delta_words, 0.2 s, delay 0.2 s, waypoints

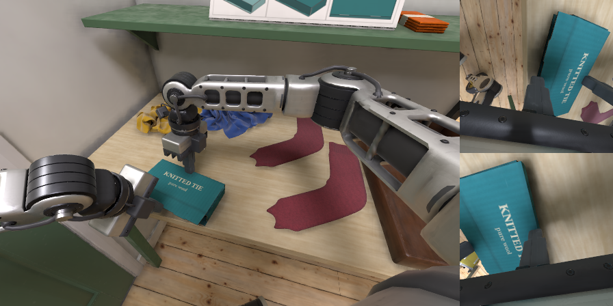R -107 383 332, -6 99 -10, 44 12 89, 0. L -163 379 216, 19 91 38, 40 -42 82, 0. Base. Head -19 45. Camera 429, 0 70 71, 100 0 0

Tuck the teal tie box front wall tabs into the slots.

R down 5 tipaway 0 L right 3 down 23 away 8 tipaway 1 B500500500 E496498
